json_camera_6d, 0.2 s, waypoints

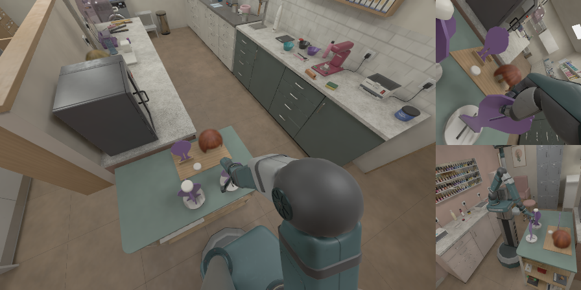R 52 131 779, 15 43 89, -47 -76 44, 1, tips 16 39 124, 22 54 126, 4 54 125. Base. Head 63 57. Camera 970, 0 -54 -84
{"arm": {"position": [0.052, 0.131, 0.779], "rotation": [-0.869, 0.487, -0.090, -0.474, -0.762, 0.441], "gripper": 0.001, "thumb": [0.016, 0.039, 0.124], "index": [0.022, 0.054, 0.126], "middle": [0.004, 0.054, 0.125]}, "base": [0.000, 0.000, 0.000], "head": [1.098, 1.001]}

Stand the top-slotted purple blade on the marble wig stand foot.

{"arm": {"position": [0.053, 0.130, 0.780], "rotation": [-0.868, 0.488, -0.090, -0.474, -0.762, 0.441], "gripper": 0.000, "thumb": [0.018, 0.056, 0.117], "index": [0.020, 0.042, 0.121], "middle": [0.005, 0.047, 0.122]}, "base": [0.000, 0.000, 0.000], "head": [1.098, 1.001]}
